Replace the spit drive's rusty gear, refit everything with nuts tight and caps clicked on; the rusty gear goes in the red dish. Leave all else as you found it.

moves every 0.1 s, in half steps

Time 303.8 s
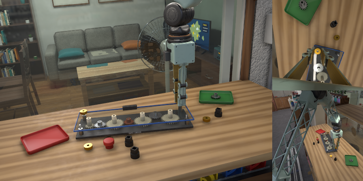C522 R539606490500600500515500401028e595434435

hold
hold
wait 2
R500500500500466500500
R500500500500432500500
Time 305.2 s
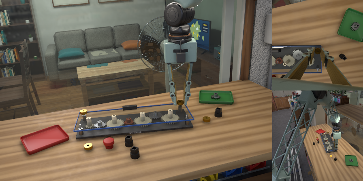C522 R539606490500600500600500499028e595434435

R500500500500416500500
R500500500500416500500
R500500500500416500500
R500500500500416500500
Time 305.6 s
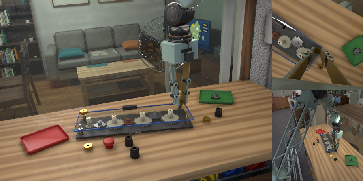C522 R539606490500600500582500557028e595434435

R500500500500418500500
R500500500500418500500
R500500500500416500500
R498500499500416500500
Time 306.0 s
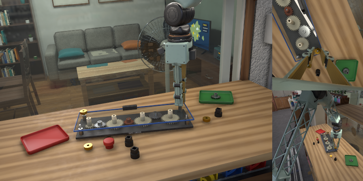C522 R539606490500600500534500594028e595434435

R498500499500416500500
R500500500500416500500
R500500500500416500500
R500500500500416500500
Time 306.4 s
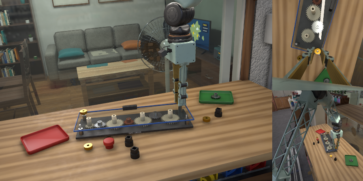C522 R539606490500600500473500596028e595434435

R498500499500416500500
R498500499500416500500
R498500499500416500500
R500500500500416500500
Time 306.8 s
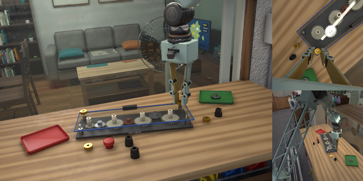C522 R539606490500600500422500562028e595434435

R500500500500418500500
R498500499500418500500
R498500499500416500500
R498500499500416500500
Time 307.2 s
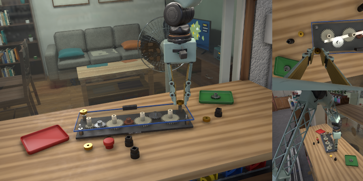C522 R539606490500600500400500505028e595434435

R500500500500416500500
R500500500500416500510
R500500500500438500509
R498500499500472500500
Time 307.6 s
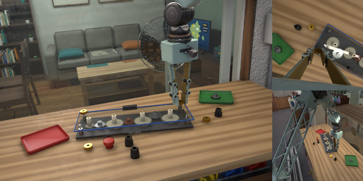C522 R539606490500600500410500456036e595434435

hold
R500500500
R502500501500522500500
R500500500500556500500
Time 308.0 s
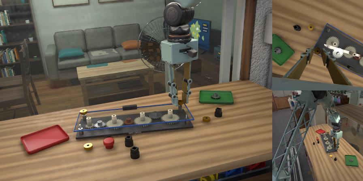C522 R539606490500600500406500466037e595434435

R500500500500578500500
R500500500500584500500
R500500500500584500500
R500500500500584500500
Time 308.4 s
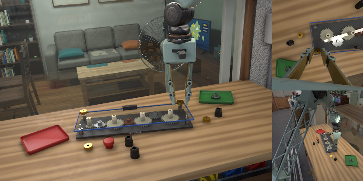C522 R539606490500600500404500526037e595434435

R500500500500584500500
R500500500500582500500
R500500500500584500500
R500500500500584500500
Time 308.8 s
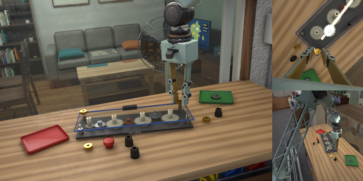C522 R539606490500600500437500578037e595434435

R500500500500584500500
R500500500500582500500
R500500500500582500500
R500500500500584500500
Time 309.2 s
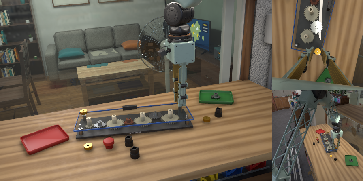C522 R539606490500600500493500600037e595434435

R500500500500584500500
R500500500500584500500
R500500500500584500500
R500500500500582500500
